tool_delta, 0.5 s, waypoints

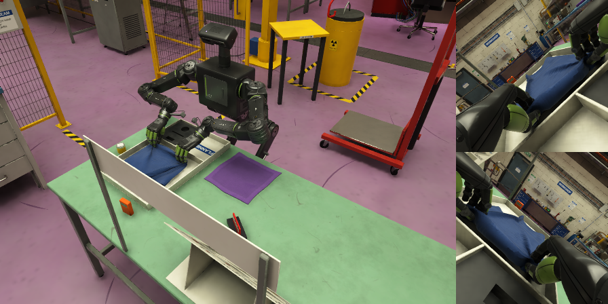R -391 1022 1364, -17 92 -35, -42 -39 -82, 0, tips 19 45 122, 17 61 126, 4 57 126, -13 51 122, -28 52 109. L -248 1026 1247, -30 93 -23, 73 38 57, 0, tips 23 -45 121, 23 -63 127, 4 -57 126, -12 -52 122, -27 -53 109. Base. Camera 1055, -1 62 78, 100 2 0

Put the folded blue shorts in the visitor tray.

R500502498507500500556t496464502i504521498m500524498r501530500l500530501 L500498497494500500560t490539503i499481498m500476499r500471500l500472501 B500500500
